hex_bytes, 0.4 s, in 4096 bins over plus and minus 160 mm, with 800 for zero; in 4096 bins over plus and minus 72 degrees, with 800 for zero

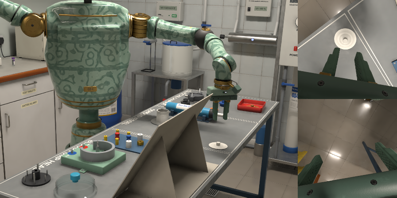R -690 376 1501, 0 100 0, 98 0 20, 110. L 295 471 1514, 0 100 1, -97 0 -26, 32. Base. Camera 601, 1 26 97, 100 -3 0

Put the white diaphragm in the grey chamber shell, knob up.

8008008008008008000007FA7DC913800800800B48800800800
